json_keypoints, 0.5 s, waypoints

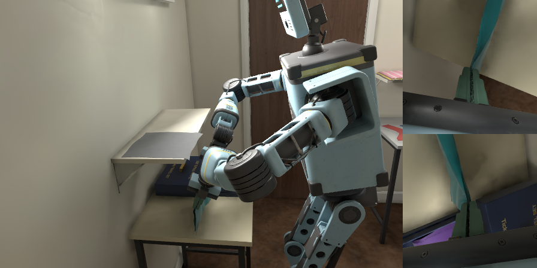R 448 -27 125, 38 14 -91, 92 -6 38, 2. L 449 190 127, 39 -13 -91, -92 -5 -39, 2. Base. Camera 230 1091 751, 18 -92 -35, -98 -17 -8
{"right": {"points": [402.5, -43.7, 234.9, 438.1, -25.9, 121.2, 458.6, -27.3, 129.5]}, "left": {"points": [402.5, 205.5, 236.0, 439.0, 189.4, 122.3, 459.7, 190.5, 131.0]}, "base": [0.0, 0.0, 0.000]}

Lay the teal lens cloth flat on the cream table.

{"right": {"points": [309.3, -43.5, 171.1, 341.4, -25.8, 56.3, 363.8, -27.3, 64.8]}, "left": {"points": [309.4, 205.5, 171.0, 342.4, 189.6, 56.1, 364.8, 190.8, 64.9]}}
